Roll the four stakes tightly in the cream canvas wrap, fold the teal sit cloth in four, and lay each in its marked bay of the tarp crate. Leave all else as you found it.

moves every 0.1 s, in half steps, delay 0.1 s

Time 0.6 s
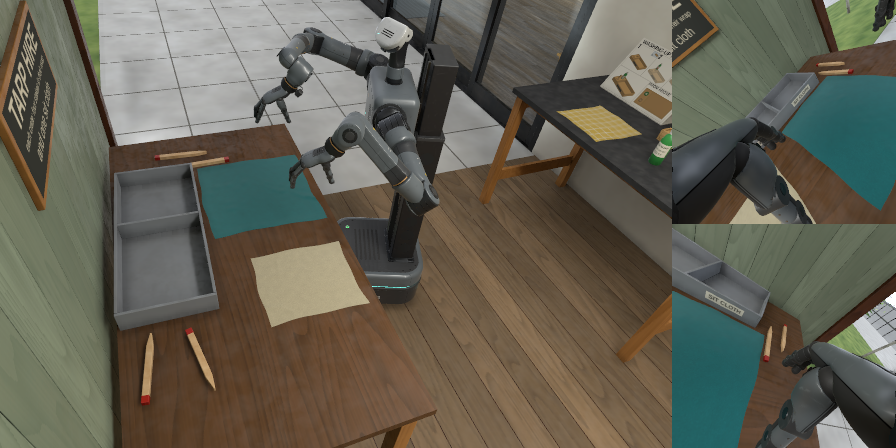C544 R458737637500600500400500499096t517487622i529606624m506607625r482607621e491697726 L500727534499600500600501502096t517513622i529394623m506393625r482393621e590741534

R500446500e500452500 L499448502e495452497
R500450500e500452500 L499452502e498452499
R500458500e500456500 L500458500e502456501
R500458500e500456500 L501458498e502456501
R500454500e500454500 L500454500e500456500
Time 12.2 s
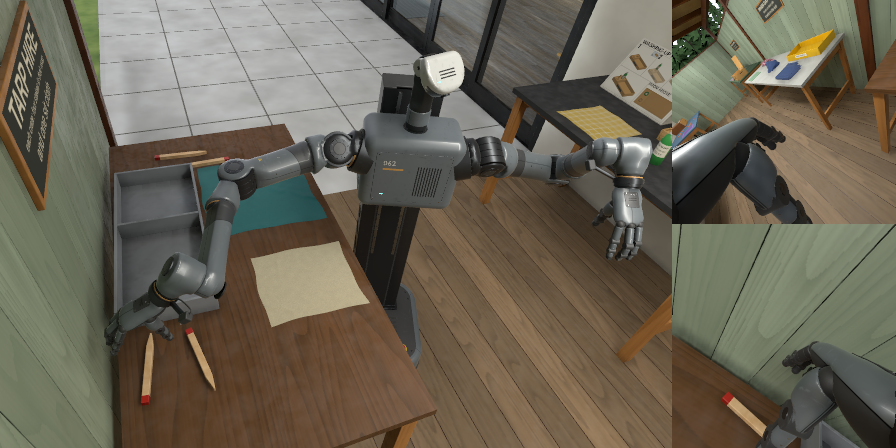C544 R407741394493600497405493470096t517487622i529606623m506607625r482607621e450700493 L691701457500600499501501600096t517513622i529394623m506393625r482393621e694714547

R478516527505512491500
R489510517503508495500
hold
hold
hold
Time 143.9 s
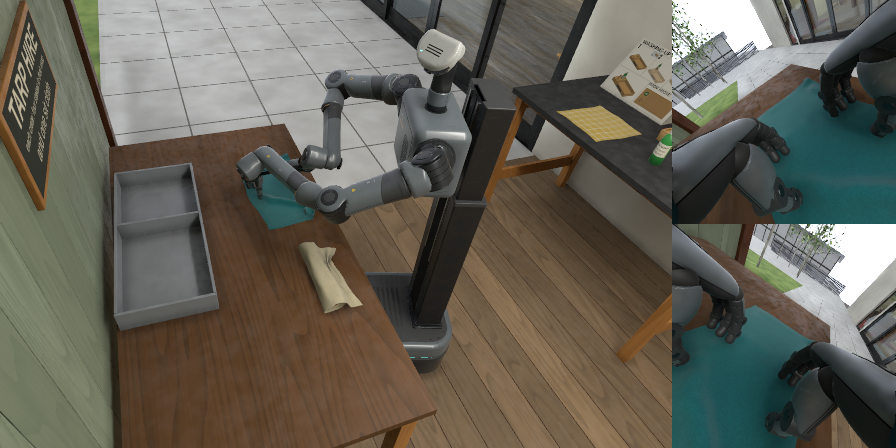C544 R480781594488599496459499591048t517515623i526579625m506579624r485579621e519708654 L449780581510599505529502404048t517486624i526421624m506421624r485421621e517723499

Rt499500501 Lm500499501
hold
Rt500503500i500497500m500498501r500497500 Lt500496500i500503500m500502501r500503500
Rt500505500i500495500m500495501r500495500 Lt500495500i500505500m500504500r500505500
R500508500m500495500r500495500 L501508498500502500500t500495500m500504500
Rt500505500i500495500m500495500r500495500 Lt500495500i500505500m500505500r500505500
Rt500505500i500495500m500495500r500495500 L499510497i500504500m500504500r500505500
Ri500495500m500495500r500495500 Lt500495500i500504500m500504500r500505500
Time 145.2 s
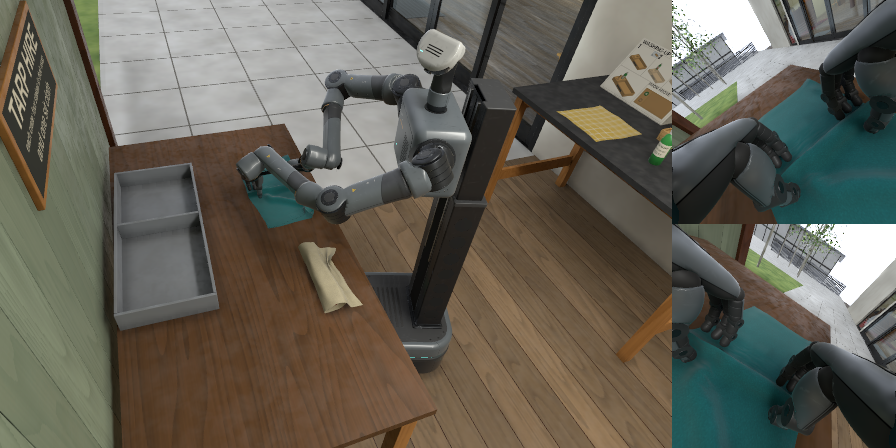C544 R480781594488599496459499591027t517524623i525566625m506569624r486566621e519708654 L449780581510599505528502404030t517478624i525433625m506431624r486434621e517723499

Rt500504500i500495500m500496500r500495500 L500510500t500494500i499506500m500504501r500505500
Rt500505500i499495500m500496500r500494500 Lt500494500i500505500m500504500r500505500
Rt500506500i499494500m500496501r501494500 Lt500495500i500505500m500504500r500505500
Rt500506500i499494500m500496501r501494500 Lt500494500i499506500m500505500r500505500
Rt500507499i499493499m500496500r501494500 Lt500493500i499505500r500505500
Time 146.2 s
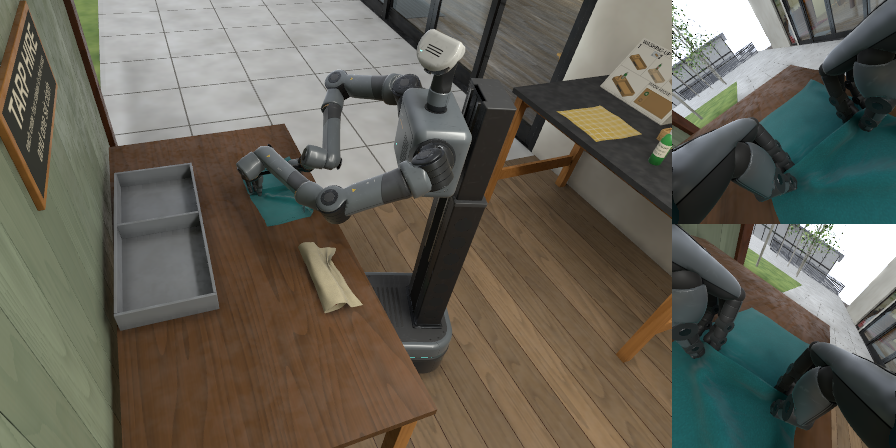C544 R480781594489599496460499592008t517530624i524552625m506556624r487549621e519708654 L449780581510599505528502404006t517469625i524449625m506444625r487449621e517723499

Ri500499500m500496501r500499500 Lt502480494i499508497m500503498
R501510498i500498499m500501500 Lt504465487i499516493m500506496
Rt501519495i499490496m500497498 L498510495t506456478i498523488m500509494
Rt503534487i498481491m500493496
Rt505542479i498475486m500489494 L497508496i498525487m500510495
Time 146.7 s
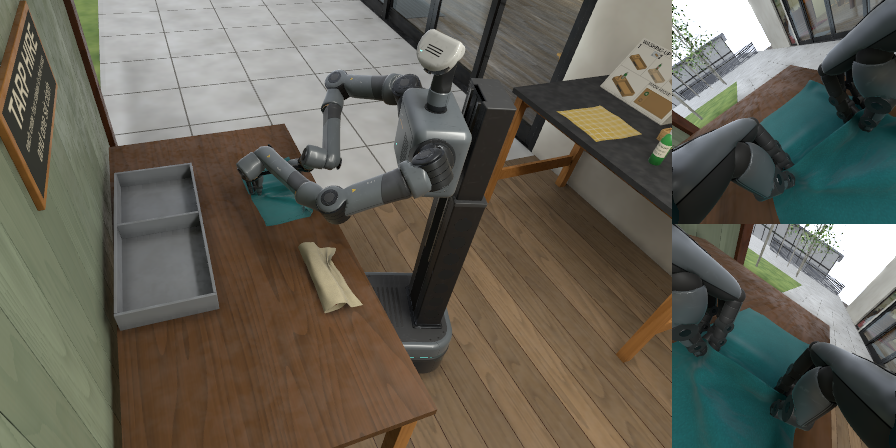C544 R480781594489599497460499592005t517530624i524550625m506553624r487548621e519709654 L449780581510599505528502404000t516464623i524449625m506447624r487453621e517723499

R502508501t505539480 L496508498498500499500t507460478
Rm500492496 Li498526486
Rm500491496
Rt505538480 Lm500511494
hold
Rt505539480
R501506503 L497506496
R501500503500498500500 L497500496
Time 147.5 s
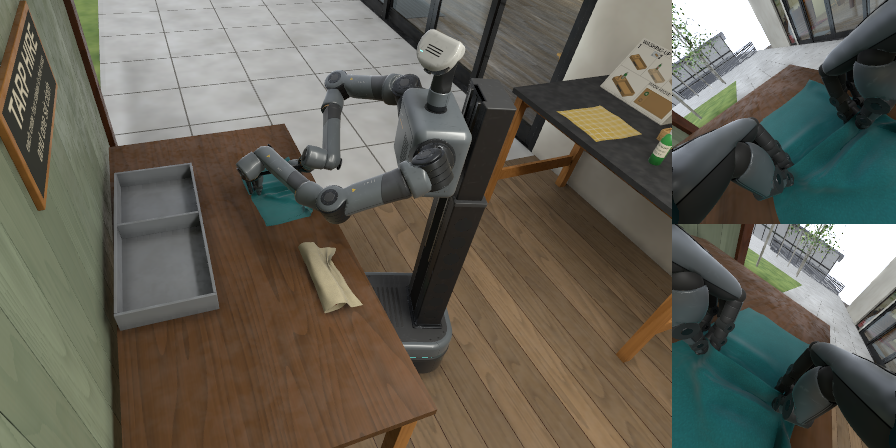C544 R480781594489599496460499592000t517534623i524550625m506551623r487548621e519709654 L449781581510599505528502404000t515462623i524449625m506447624r487453621e517723500

R501490503i498474486m500490495 L496490495501500498500
R503472504499498502500 L495470497502500496500
R503452504499498502500 L495450497
R503430504501498503500 L495428497499502497500
R501416503502498501500e501460514 L495412497
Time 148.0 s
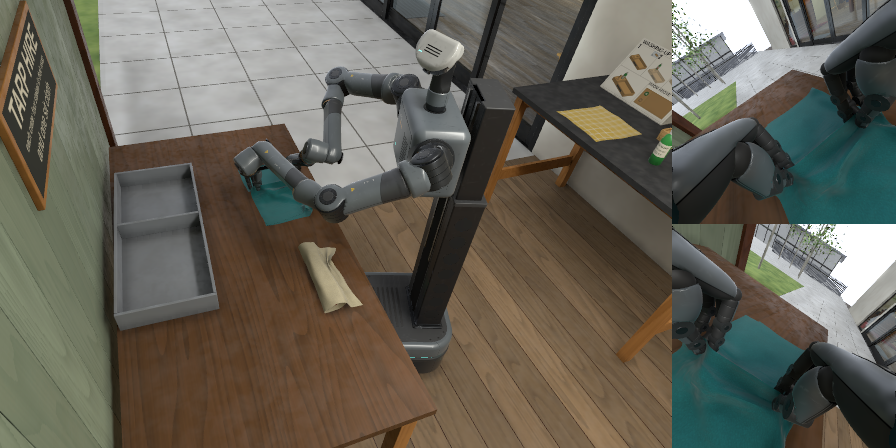C544 R480773594487599496458499591000t517535623i524550625m506551623r487549621e520706656 L449773581512599505527502404000t514462623i524449625m506447624r487453621e516721498

R499404502500498500500e501450514 L493400496
R497396501500498500500e502450513 L491394495500498500500
R495390502500494500500e502430513 L490388492500494500500
R492390507501488498500e510404515 L491388491500488500500
R487394511501480498500e523402520 L493394487500480500500
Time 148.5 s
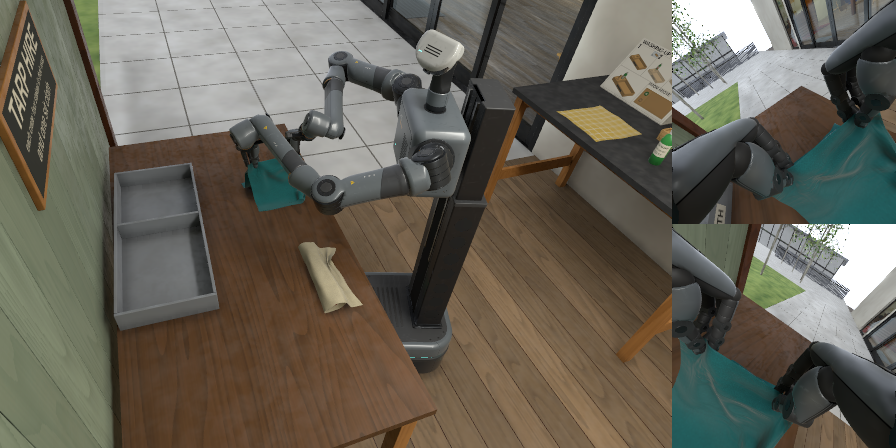C544 R479746595487599495454498589000t517535623i524551625m506551623r487549621e520692660 L448746580513599506530501404000t514462623i524449625m506447624r487453621e513711495

R483402514500472500500e535430528 L495402484500472500500
R479416518500466500500e542456535 L498416478500464500500
R475430520500460500500e549462539 L501428478500460500500
R472444521500456500500e550476537 L505444478500456500500
R471452519500454500500e549488536 L508454477500454500500
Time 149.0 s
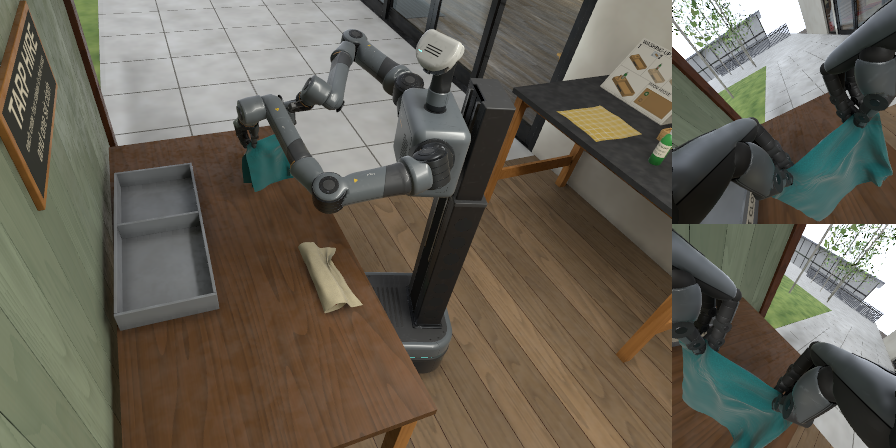C544 R473724599489599492430498572000t517535623i524551625m506551623r487549621e530675667 L448723576511599509556502417000t514462623i524449625m506447624r487453621e512702487

R469462519500454500500e546494532 L512462479498452499500
R469470519500454500500 L512470482498454499500
R468478517499452502500 L514480483499454502500
R464484515499452502500 L517486486499454502500
R464490512500454500500 L518490487500454500500
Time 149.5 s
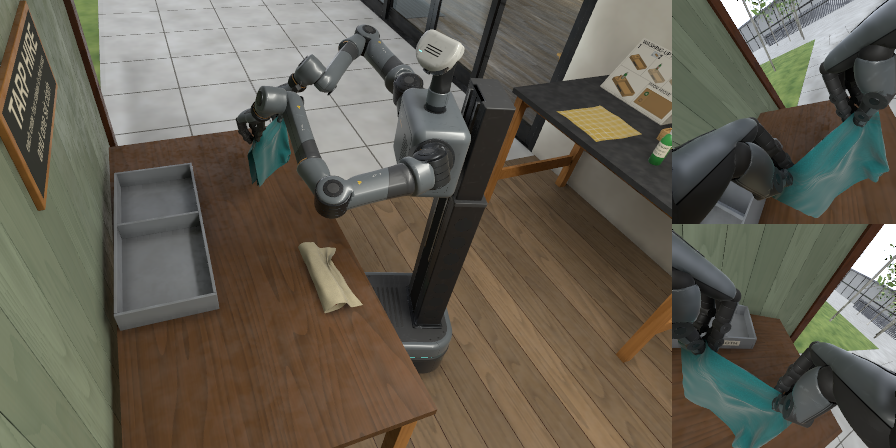C544 R465716603494599488407498535000t517535623i524551625m506551623r487549621e541673675 L451715572506599513586502449000t514462623i524450625m506447624r487453621e514699480

R465490510499454502500 L517492489498452499500
R464494507497454501500 L518496492498452499500
R464496507497454501500 L519496495497454501500e495488509
R466498504499456502500 L520498497497458501500e494486511
R469498503499462502500 L517500498498464499500e494494515
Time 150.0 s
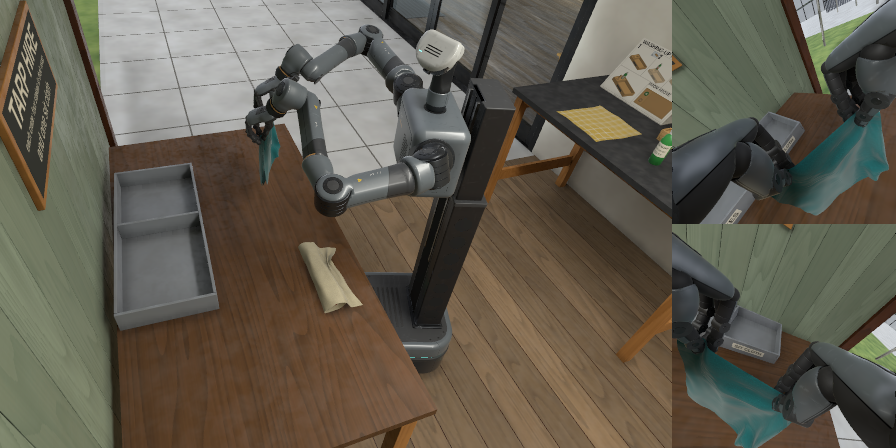C544 R456714604500599486400499493000t517535623i524551625m506551623r487549621e544673677 L456713570500599514599502490000t513461623i524450625m506447624r487453621e514698480

R476498503500472500500 L513500498500472500500e495496513
R484498505500482500500 L508502498500482500500e497500510
R491500504 L506502497498492499500
R495500504501498503500
hold
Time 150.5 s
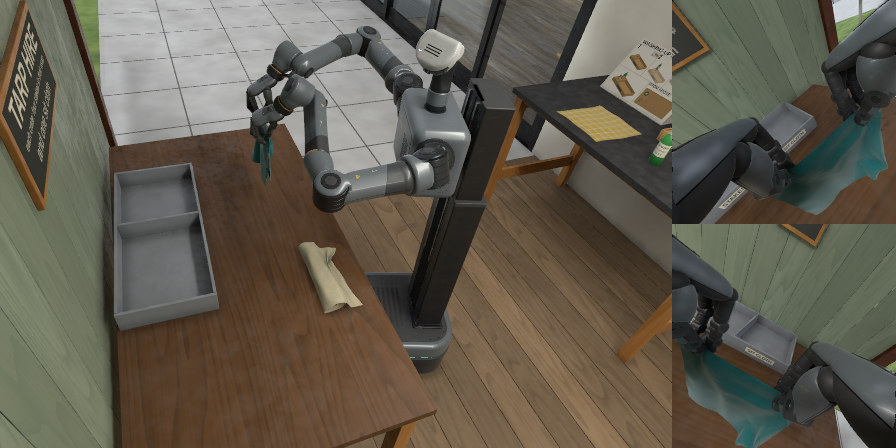C544 R452714603502599486403499475000t517535623i524551625m506551623r487549621e542674676 L459713570497599514600502509000t513461623i524450625m506447624r487453621e513697483

R499498506500500500500
hold
hold
hold
hold
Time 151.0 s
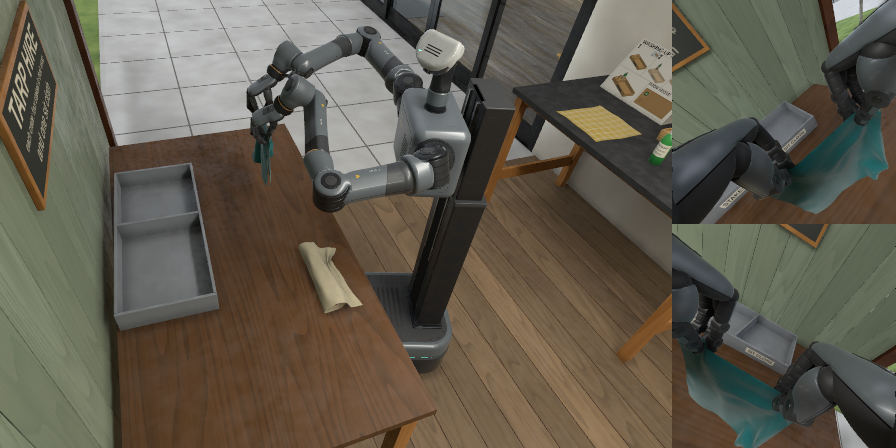C544 R452714603502599486403499474000t517535623i524551625m506551623r487549621e542674676 L459713570497599514600502509000t513461623i524450625m506447624r487453621e513697483

hold
hold
B506500495
B519500486
B534499473
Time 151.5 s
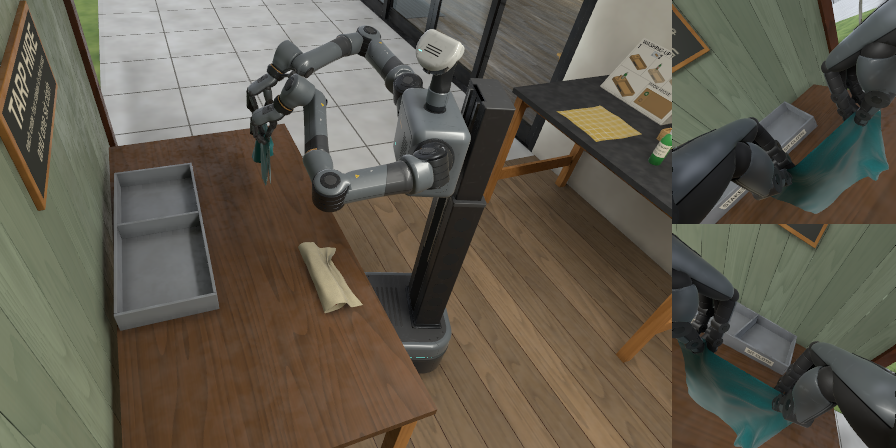C544 R451713604502599486403498475000t517535623i524551625m506551623r487549621e542674676 L458713571497599514600502508000t513461623i524450625m506447624r487453621e512697483

R485506510 L488508500 B546498463
R486508513 B552498460
B551498462
B544499467
B534499475
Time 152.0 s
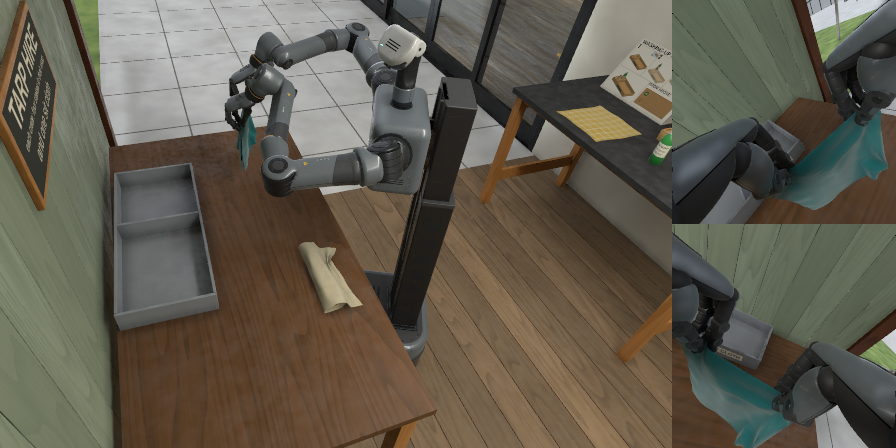C544 R432715625501599486401499488000t517535623i524551625m506551623r487549621e533674684 L434714592500599514600501495000t513461623i524450625m506447624r487453621e479697496

B519500487
R504494502 B507500500
L507496492 B504500518
B509500538
R494500499 L496502491 B515501554
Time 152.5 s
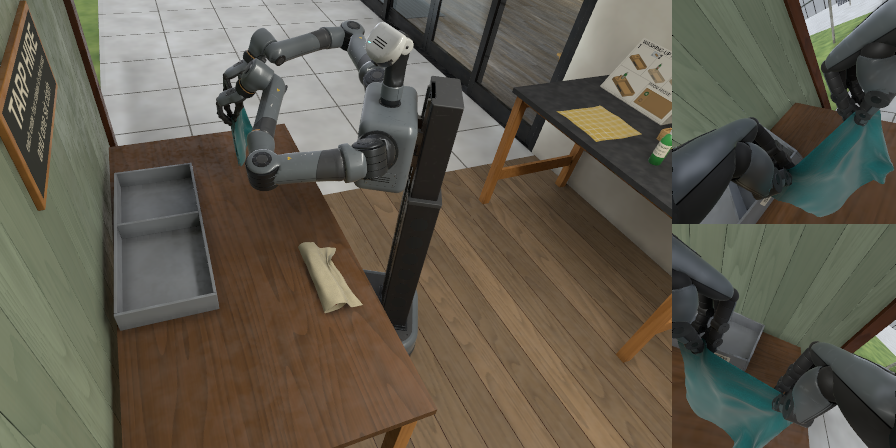C544 R426714627500599485401498489000t517535623i524551625m506551623r487549621e527674686 L428713594499599514600502494000t513461623i524450625m506447624r487453621e467697501

L488506489 B518501563
R488504500 B519501563
L501500494500500500500 B517501558
B514500548
B510500532
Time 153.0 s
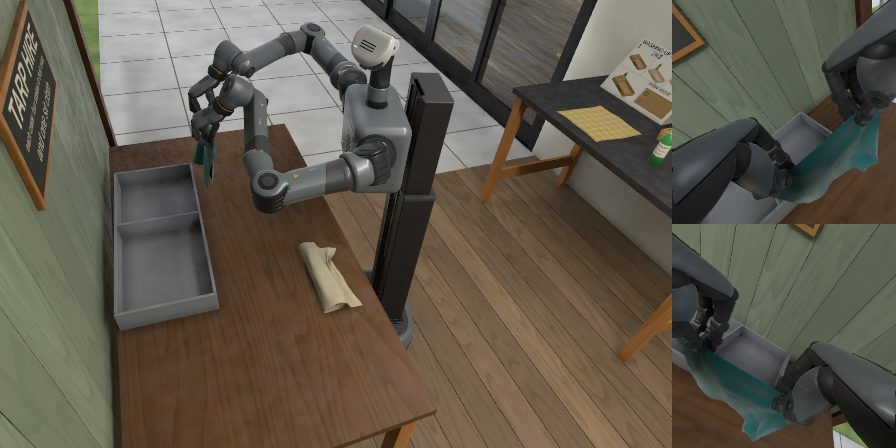C544 R404714592504599486406499467000t517535623i524551625m506551623r487549621e492674674 L414714560496599514598502517000t513461623i524450625m506447624r487453621e474697480

R499498511 L504500502 B505500513
R497500514 L500500504498502499500
R499498513 L503500504
hold
hold
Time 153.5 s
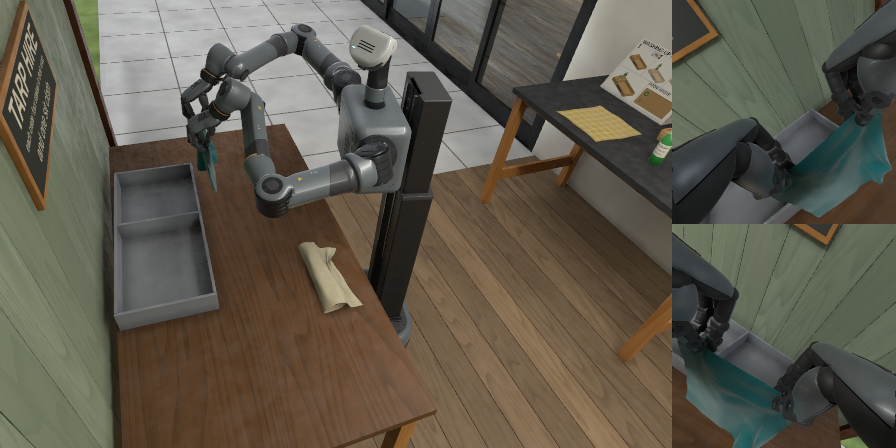C544 R402714587504599486407499463000t517535623i524551625m506551623r487549621e483674670 L412713555495599514598502521000t513461623i524449625m506447624r487453621e476697475

hold
hold
hold
hold
hold
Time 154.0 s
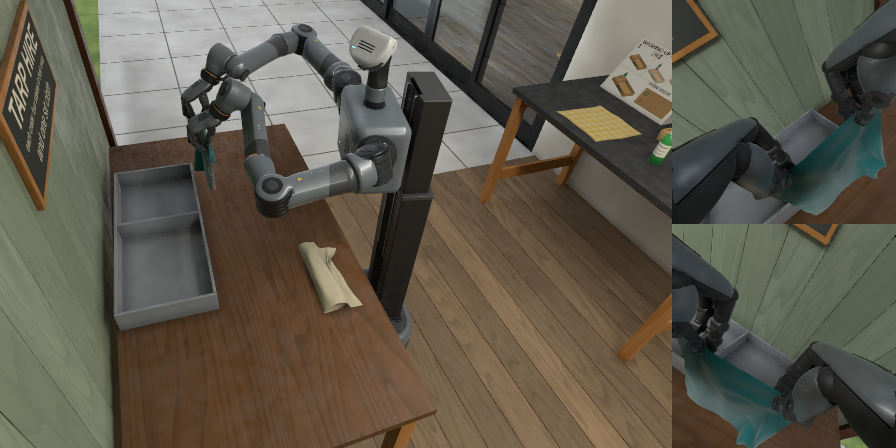C544 R402714587504599486407499463000t517535623i524551625m506551623r487549621e483674670 L412714555495599514598502521000t513461623i524449625m506447624r487453621e476697475

R501500498500500500500 L501500498500500500500
hold
L500500500
R498498504
hold
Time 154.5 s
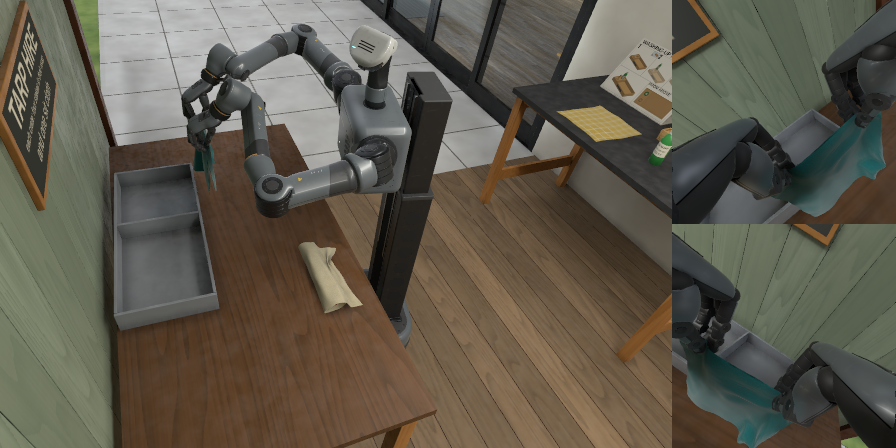C544 R402714587504599486407499463000t517535623i524551625m506551623r487549621e483674670 L412713555495599514598502521000t513461623i524450625m506447624r487453621e476697475

hold
hold
hold
hold
hold
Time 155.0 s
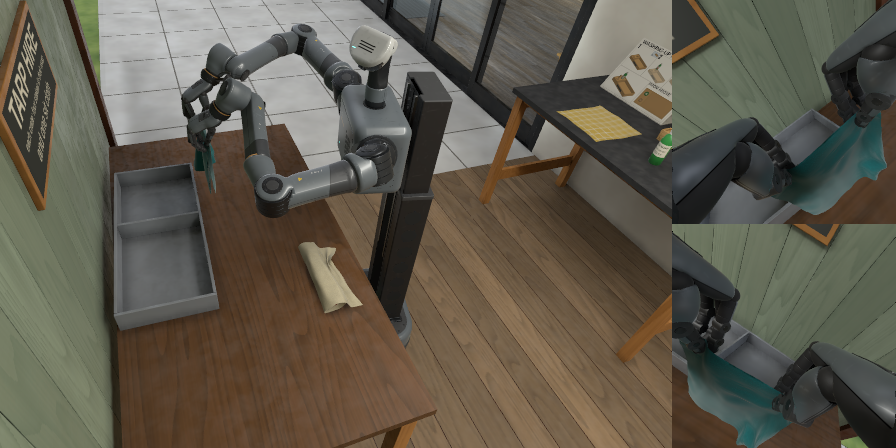C544 R402714587504599486407499463000t517535623i524551625m506551623r487549621e483674670 L412713555495599514598502521000t513461623i524450625m506447624r487453621e476697475

hold
hold
hold
hold
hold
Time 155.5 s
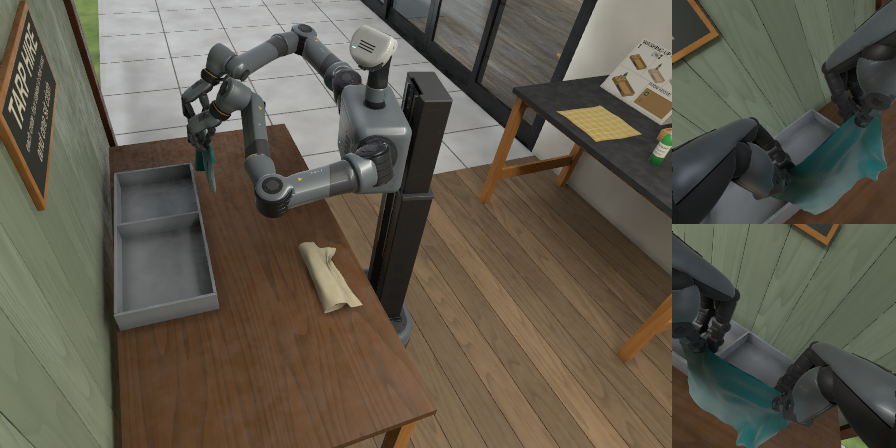C544 R402714587504599486407499463000t517535623i524551625m506551623r487549621e483674670 L412713555495599514598502521000t513461623i524450625m506447624r487453621e476697475

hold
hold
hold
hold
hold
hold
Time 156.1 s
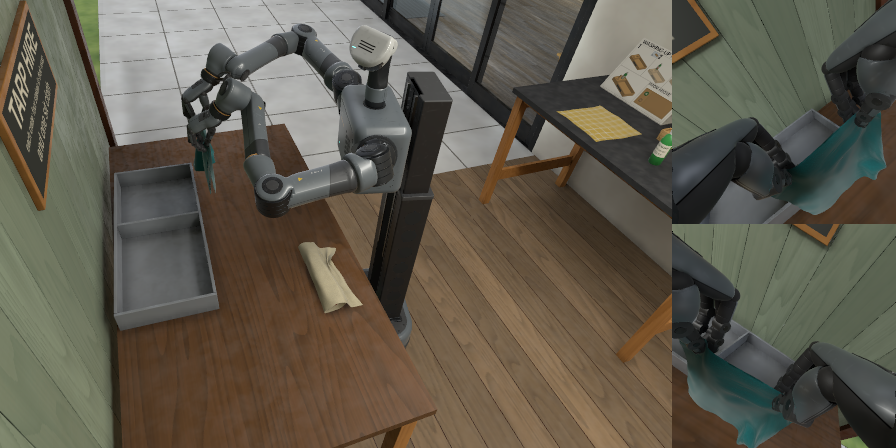C544 R402714587504599486407499463000t517535623i524551625m506551623r487549621e483674670 L412713555495599514598502521000t513461623i524450625m506447624r487453621e476697475

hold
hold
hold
R496510500 L500512496
R493526496498500504500 L498528492499502502500
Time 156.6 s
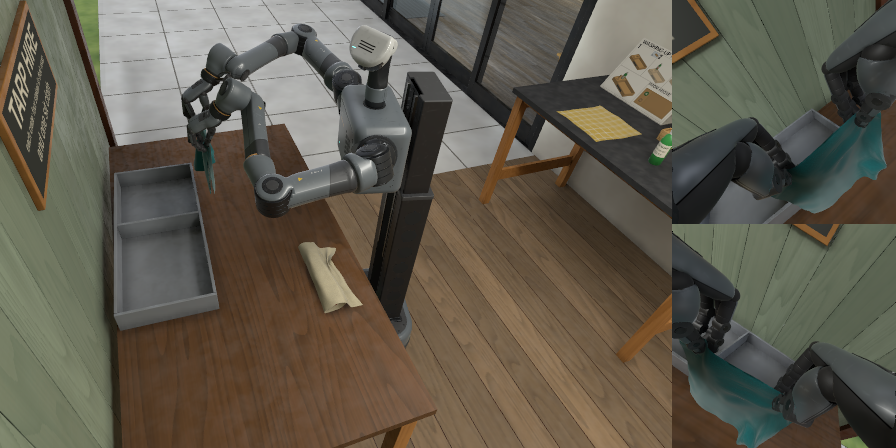C544 R402714587504599486407498463000t517535623i524551625m506551623r487549621e483674670 L412714555495599514598502521000t513461623i524450625m506447624r487453621e476697475

R486546492499502506500 L492548486497500505500
R479562488499502506500 L483564481498500508500
R463572484498502508500 L470574476498500508500
R449574481497502510500 L455576473498500508500
R436568479497502510500 L440570472498500508500e507522495
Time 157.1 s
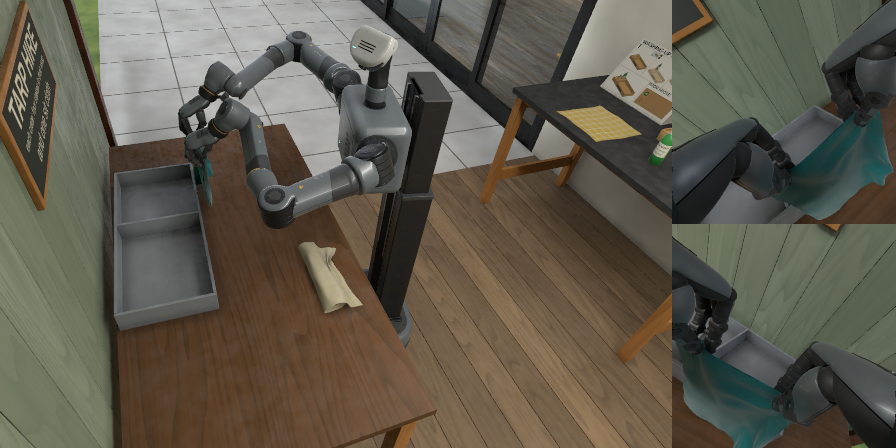C544 R396729583499599484407493464000t517535623i524551625m506551623r487549621e479680669 L407728551489599512597508522000t513461623i524450625m506447624r487453621e479704472

R427562478497502510500 L430564470498500508500e504516502
R423558478496502511500 L425560470497500510500e501516507
R423558478496502511500 L427560471497500510500
R427558478496502511500 L431560471499498511500
R433558481496502511500e469544453 L435558473498498512500
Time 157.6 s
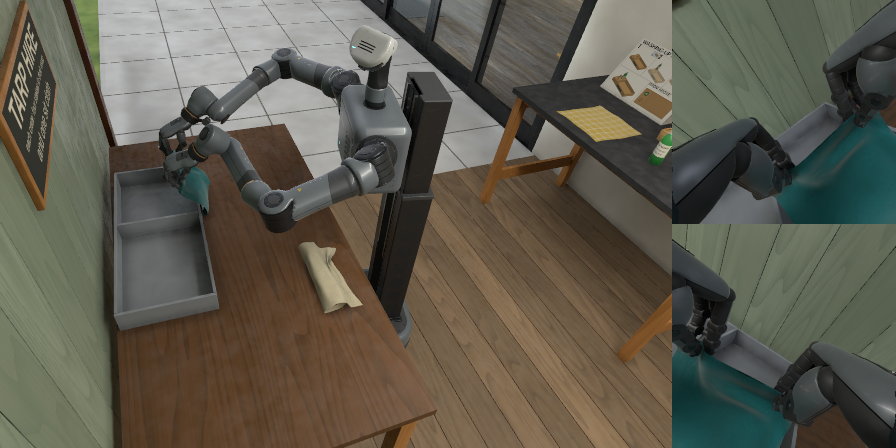C544 R377745576490598481408484465000t517535623i524551625m506551623r487549621e468692658 L388745544481598510596516522000t513461623i524450625m506447624r487453621e479709474

R438556484497502514500e478544458 L440558476498500512500
R442554484497504514500e479550454 L444556478497500514500
R445556483495504513500e481556451 L445556476497498514500
R444552485495502513500e485554448 L446554477498498512500
R449550485495502513500e488548448 L450550479498498512500
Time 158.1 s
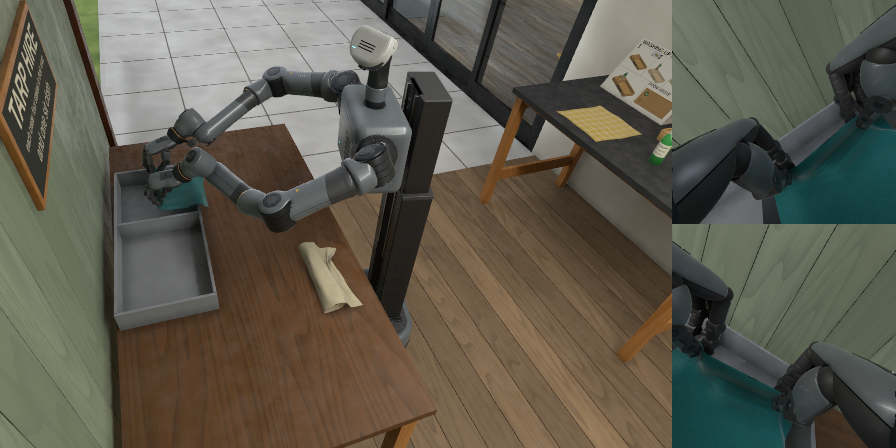C544 R361760570480595477409473468000t517535623i524551625m506551623r487549621e462705646 L372759538470595508593527524000t513461623i524450625m506447624r487453621e479715480

R450544486496502511500e490544444 L453546481496500511500
R454542488496502511500e492542441 L455542482496500511500
R457538488496502511500 L458538481499498511500
R458532488497502510500 L461534483500498509500
R465530490498502508500 L467532486498500508500
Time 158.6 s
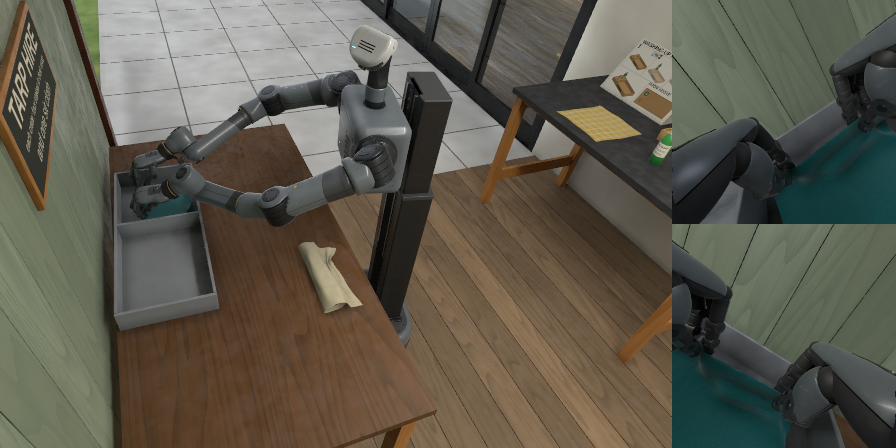C544 R348771566471592474412464470000t517535623i524551625m506551623r487549621e459715630 L359771534461592505590536524000t513461623i524450625m506447624r487453621e477720491

R474520493499502506500 L475522488498500508500
R483514498500502504500 L484514491
R491504500 L493508496
hold
R499500502499500502500
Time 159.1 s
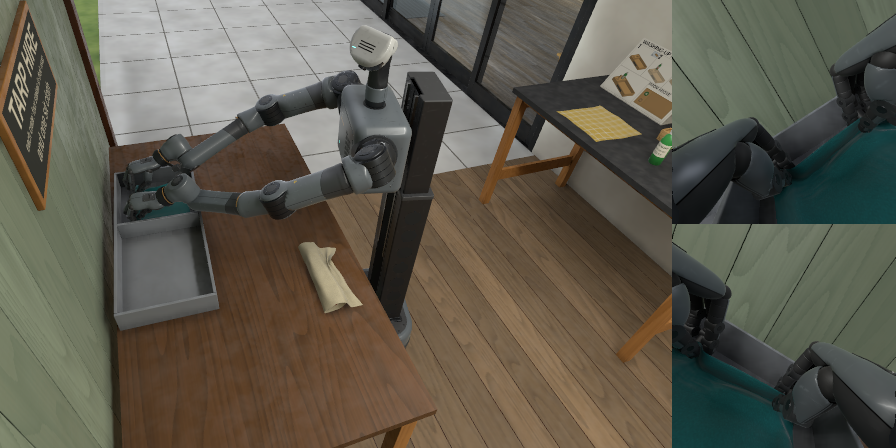C544 R343775564468591473413460471000t517535623i524551625m506551623r487549621e459718618 L354775532458591505588540524000t513461623i524450625m506447624r487453621e477722500

R499502502
hold
hold
R499498502t505537481i498474486m500490495 L499500497t509463480i498525487m500511495
R499496502t503528488i499484492m500496497r500504500 L499498497t507474487i499516492m500505497r500495500
R498492504t500507497i500504499m500508500r499511501 L499492497t505496497i500497499m500494500r499489500
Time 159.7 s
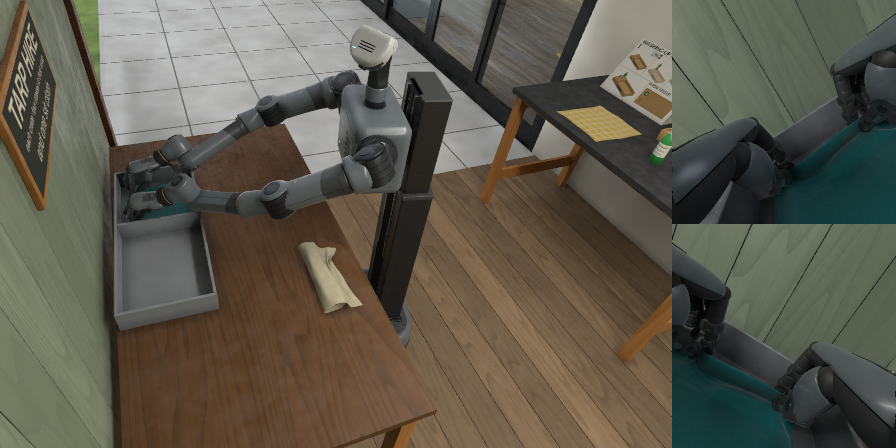C544 R343775564467590473413460471000t517535623i524551625m506551623r487549621e459719618 L354775532458591505588540524000t513461623i524450625m506447624r487453621e477722500

R498486504501500498500t499492500i501514500m500514501r499514500 L501484498499500497500t504512501i501484501m500486501r498478502
R498470504503500495500t499488501i502519500m500515501r499516500 L503472499500500496500t504515502i502483500m500485501r499484500
R504456502504500493500t499486501i502516499m500511501r499509499 L505456503501502494500t502516502i501485499m500490501
R511438504506498489500t500494501i501506500m500504501r500505500 L511440504502502488500t501507500i501494499m500497500e491464463
R523428508506498485500t500499500 L523426508504502484500t500501500i500499500e489454453
